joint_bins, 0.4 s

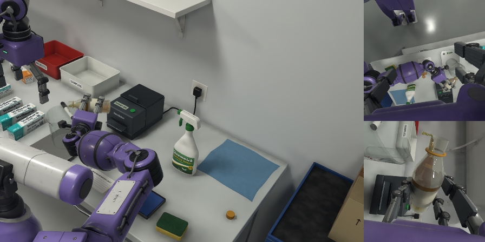R joints 121 16 -95 81 -4 -59 -151, 697 353 194, 85 53 -5, 11 -10 99, 53. L joints 39 141 30 99 -30 110 -138, 344 229 476, 0 0 -100, 0 100 0, 128. Torso joints 419. Camera -159 -561 1071, 69 41 -60, 57 -81 11

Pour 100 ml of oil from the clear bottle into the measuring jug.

131 127 123 128 125 126 122 86 128 128 128 128 128 128 128 255 128
